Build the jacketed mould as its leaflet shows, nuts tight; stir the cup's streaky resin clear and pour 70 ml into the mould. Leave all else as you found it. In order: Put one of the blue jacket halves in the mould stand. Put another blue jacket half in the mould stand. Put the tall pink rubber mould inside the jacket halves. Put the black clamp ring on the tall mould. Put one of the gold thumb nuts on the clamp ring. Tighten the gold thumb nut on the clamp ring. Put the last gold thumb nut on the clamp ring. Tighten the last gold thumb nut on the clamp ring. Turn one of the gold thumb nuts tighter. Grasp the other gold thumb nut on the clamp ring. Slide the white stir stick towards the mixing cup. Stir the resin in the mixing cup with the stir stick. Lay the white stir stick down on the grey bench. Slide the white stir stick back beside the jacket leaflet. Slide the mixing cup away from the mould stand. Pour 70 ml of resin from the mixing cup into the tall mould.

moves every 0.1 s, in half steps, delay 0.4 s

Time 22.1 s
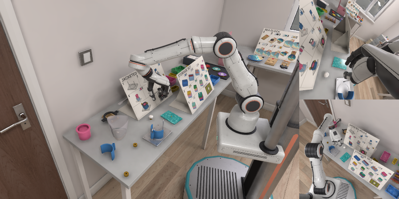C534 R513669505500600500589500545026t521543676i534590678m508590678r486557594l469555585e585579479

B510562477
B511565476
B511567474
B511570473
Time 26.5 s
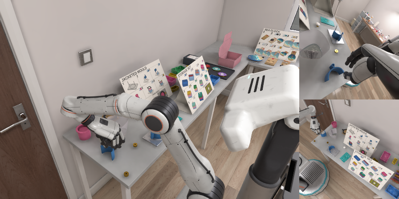C534 R453692431500600500600500508026t521543676i534590678m508590678r486557594l469555585e510602379

R508534519
R510546523500502500500
R509548515
R505542507
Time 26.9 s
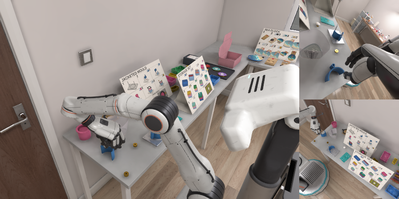C534 R453693431500600500600500508026t521543676i534590678m508590678r486557594l469555585e510602379

R502528500
R502514500
R502504498
hold
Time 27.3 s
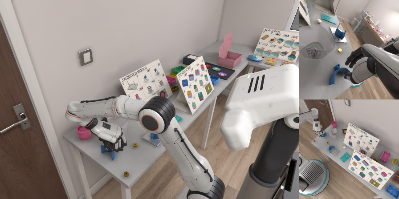C534 R454703435500600500600500507026t521543676i534590678m508590678r486557594l469555585e508605382

hold
hold
Rt501504500i500495500m501496500
hold
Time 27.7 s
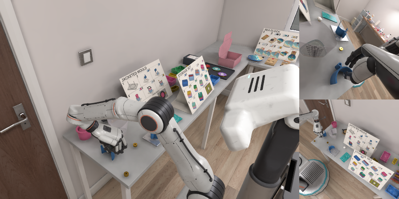C534 R454706435500600500600500507026t521543676i534590678m508590678r486557594l469555585e507606382

Ri500494500m500496500
R502498500t500503500i500494500m500495500
Rt500503500i500494499
Rt500503500i500494499m500495500
Rt500503500i500495500m500495500
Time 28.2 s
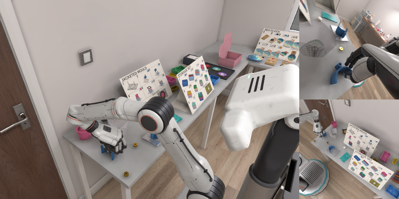C534 R454706435500600500600500507018t521547676i534586678m509586678r486557594l469555585e507605382

Rt500503500m500495500
Rt500503500i500496500m500495500
Rt500503500i500496500m500495500
Rt499504500
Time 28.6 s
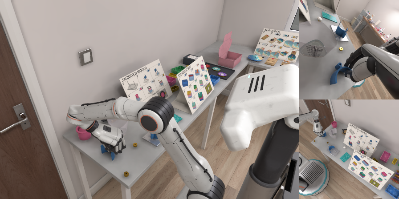C534 R454706435500600500600500507008t522550676i534578678m509581678r486557594l469555585e507605382

Rt500506498i499497498m500498498r500500499l501500499
Rt502519493i497491496m499492495r500501496l501501497
Rt504531487i496486493m498486492r500500496l501501496
Rt504533486i496484493m498485492r500500496l501501496
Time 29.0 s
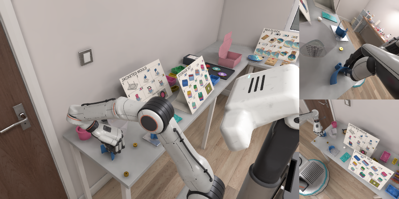C534 R454706435500600500600500507001t522552677i534575678m509575678r486557594l469555585e507605382

Ri496483493m499484492r500500496l501501496
Rr500500496
Rr500501496l500500497
Rr499501496l500500497
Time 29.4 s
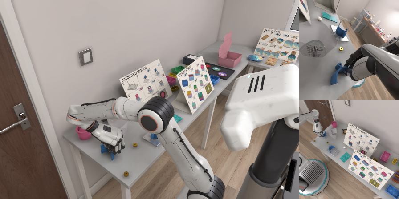C534 R454706435500600500600500507000t522555676i533574678m508574677r486557590l470556581e507605382

R502492500
R502482500r499501496l500501497
R506464503
R514444505
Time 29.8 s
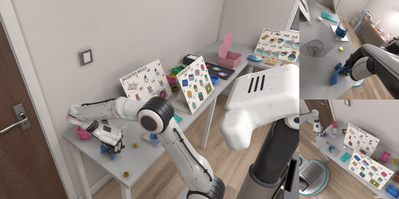C534 R454706435500600500600500507000t522555676i534573678m510574677r486557585l470557577e507605382

R529424515r500502498l500501498
R546410526
R567408540500502498500
R580420548r500502499
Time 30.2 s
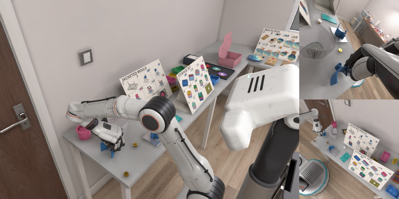C534 R455701435500600500600500507000t522555676i534573678m510574677r486558581l469558574e508605382

R593440557502502496500
R603464562502504496500
R609482564
R609492564500502496500
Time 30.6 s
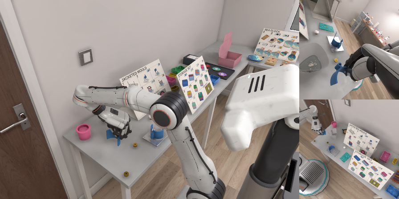C534 R466682442500600500600500507000t522555676i534573678m510574677r486560579l469559572e517599380

R611498564503502494500
R610500566
R610500566502502496500
R609500564502504496500
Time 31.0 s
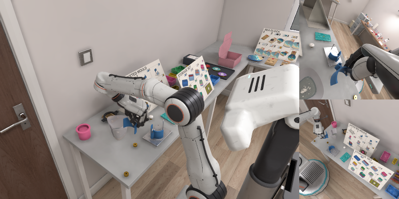C534 R487675455500600500600500505000t522555676i534573678m510574677r486561579l469559572e529594379

R595510555
R574526543502502496500
R546534526
R519532510
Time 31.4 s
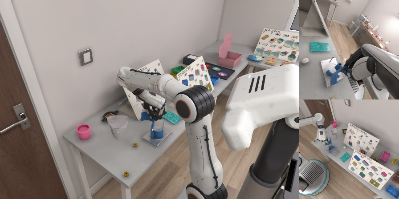C534 R511675469502600500600498503000t522555676i534573678m510574677r486561579l469559572e536592380

R506522501
R500510498
hold
hold
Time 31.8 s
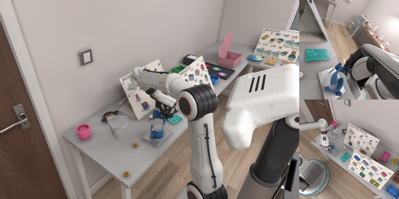C534 R524681477503600501600497502000t522555676i534573678m510574677r486561579l469559572e539593383

hold
hold
hold
R500498498
hold
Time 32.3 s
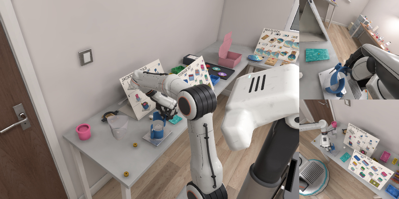C534 R525683477504600501600496502000t522555676i534573678m510574677r486561579l469559572e539593384

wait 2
R500502500
R498506500502500498500
R496508500
R496510500502498498500
R498510500
R500510500
R500508498
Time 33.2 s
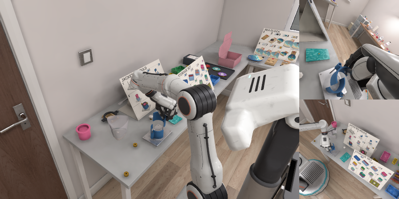C534 R524684477504600502600496502000t522555676i534573678m510574677r486561579l469559572e539593384

R502510498
R502510498
R500510500
R500508500
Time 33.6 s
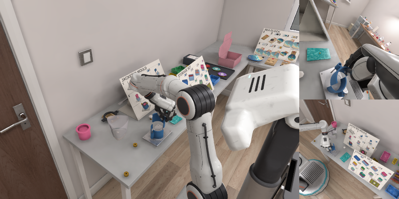C534 R524686477505600503600495503000t522555676i534573678m510574677r486561579l469559572e538593384

R500510498
R502510498
R500510498
R500498500
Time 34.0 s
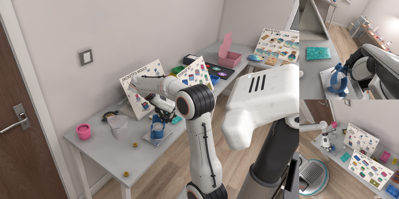C534 R524688477505600503600495503000t522555676i534573678m510574677r486561579l469559572e538594385

hold
hold
hold
hold
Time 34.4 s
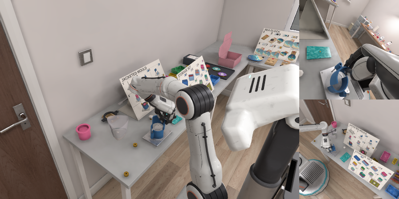C534 R524690477505600503600495503000t522555676i534573678m510574678r486561579l469559572e537594385

hold
R502494498
R502490498
R500490500
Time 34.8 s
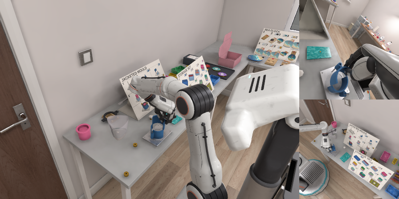C534 R523690477505600503600495503000t522555676i534573678m510574677r486561579l469559572e537594385

Rt505532486i496485493m497484491
hold
R502500498500500498500
hold
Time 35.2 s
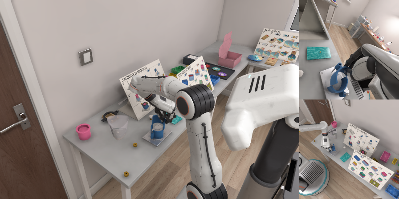C534 R524689477505600503600495503000t522555676i534573678m510574677r486561579l469559572e538594385

R500498498500500500500
hold
R502502500500498500500
R504506500498496498500
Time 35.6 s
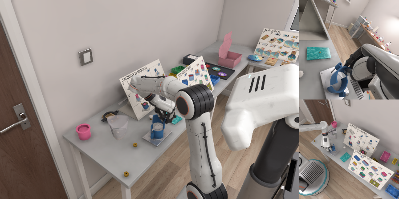C534 R524689477506600503600494503000t522555676i534574678m508574677r486561579l469559572e537594385

R502510498
R500510498
R502510498
R502508498
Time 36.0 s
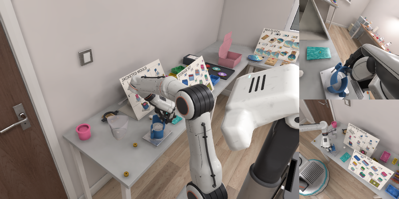C534 R524689477506600503600494504000t522555676i534574678m508574677r486561579l469559572e537594385

R502508500
R500510500
R500510498
R500510498
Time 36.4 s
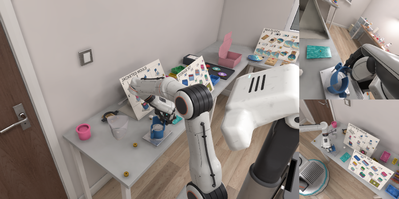C534 R524691477507600502600493505000t522555676i534574678m508574677r486561579l469559572e537594386

R502508500
R502510500
R502510500t504532486i496484493m500485492
R500510498
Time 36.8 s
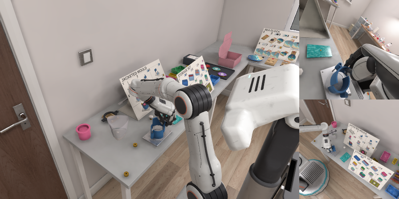C534 R524694477507600502600493505000t522555676i534574678m507574677r486561579l469559572e536595387

R500508498
R502508498
R502508500
R500510500
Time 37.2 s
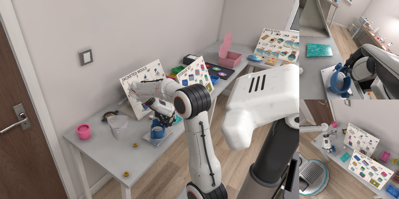C534 R524696478507600502600493505000t522555676i534573678m509574677r486561579l469559572e536595388

R500510498
R502510498
R502508498
R500510498
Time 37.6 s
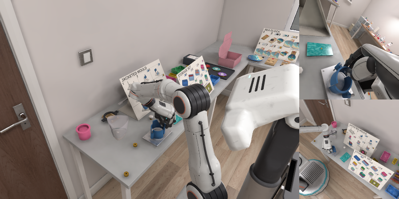C534 R524698477507600502600493505000t522555676i534573678m509574677r486561579l469559572e536595388

R500510500
R500510500
R502508498
R502508498
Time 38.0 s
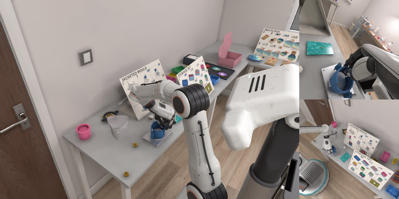C534 R524701477507600502600493505000t522555676i535573678m509574677r486561579l469559572e535596389

R502506500
R500504500
hold
R502498500
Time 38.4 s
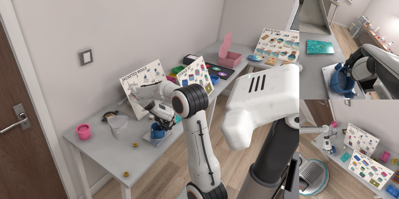C534 R524703477507600502600493505000t522555676i535573678m509574677r486561579l469559572e535596390

R502498498
hold
hold
hold
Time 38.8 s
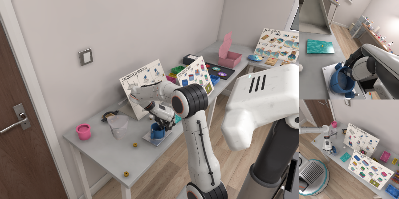C534 R524704477507600502600493505000t522555676i535573678m509574677r486561579l469559572e534596390

hold
Rt503526490i496487495m498487493
Rt501510497i498495498m499495498
R500496498t500499500i500501500m501500500
Rt500499500i500501500m501501500
R500496500t500499500i500502500m500502500
R502496500t500499500i500502500m500502500
R502496498t500496500i500507500m500506500r500499501l500499501
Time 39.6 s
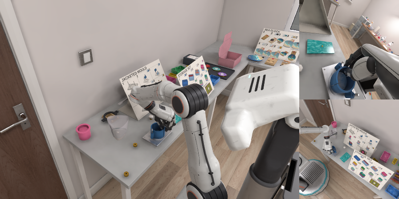C534 R524704477507600502600493505000t522555676i534574678m508574678r486561579l469559572e535596390

R502494498t500489500i500511500m500512500r500498506l501498505
R500482498t500491500r500498505
R500468500t499496500i499506500r500498509l501498508
R500444500t499501500r500499506l500499505
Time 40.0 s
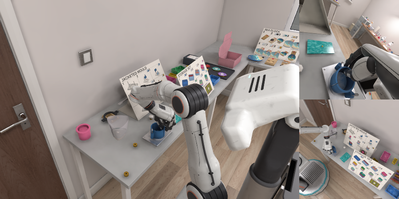C534 R524703477507600502600493505003t522552676i534576678m509577678r486561579l469559572e535596390

R500428498r499500505l500500504
R500434498r500500503l501500502
R500458498r500500503l501500502
R502482500l501500502
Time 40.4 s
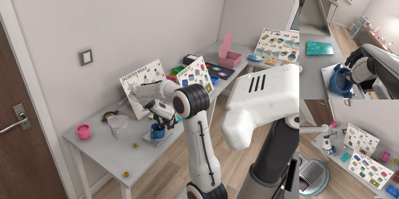C534 R524699477507600502600493505024t522543676i534587678m509588678r486558586l469557578e535595388

R502494500r500499502l500499502
hold
R500500498
hold
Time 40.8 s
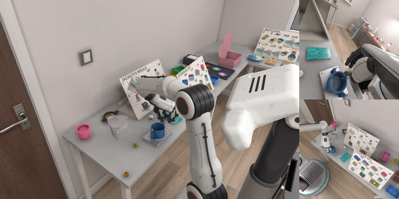C534 R524687477506600502600494505023t521544676i533588678m509589678r486558592l470556583e538594385

hold
Rt500499501i500503501m500499499
Rt500486503i499518504m499489492
Rt500466504i496538504m498474466
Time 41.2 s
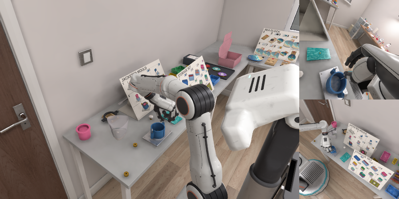C534 R524686477507600502600493505023t521544676i533588678m509589678r486557594l469555585e538594385

Rt500452500i492548499m499474442
Rt501460497i493539495m501488445
Rt500473495i492521494m501499471
Rm501500491
Rm500501494
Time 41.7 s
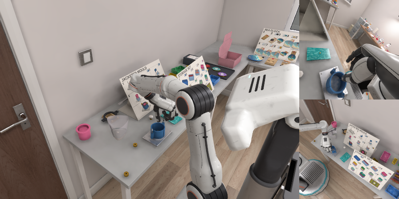C534 R524686477507600502600493505051t521520681i531618683m507566653r486557594l469555585e538594385

hold
Rt500499500
hold
hold
